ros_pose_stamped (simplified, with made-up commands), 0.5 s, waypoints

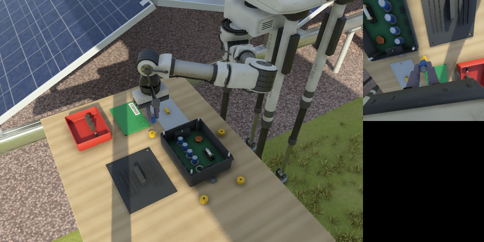R 708 149 132, 0 -1 -100, 100 -3 0, 18. Base. Camera 1036 902 914, -36 -61 -70, -86 51 0
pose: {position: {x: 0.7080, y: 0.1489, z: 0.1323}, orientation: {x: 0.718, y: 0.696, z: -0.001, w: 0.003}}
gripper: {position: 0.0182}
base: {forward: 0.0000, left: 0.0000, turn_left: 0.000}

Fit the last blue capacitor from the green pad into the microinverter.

pose: {position: {x: 0.6486, y: 0.3298, z: 0.1215}, orientation: {x: 0.718, y: 0.697, z: 0.000, w: 0.001}}
gripper: {position: 0.0101}
base: {forward: -0.0002, left: 0.0001, turn_left: 0.000}
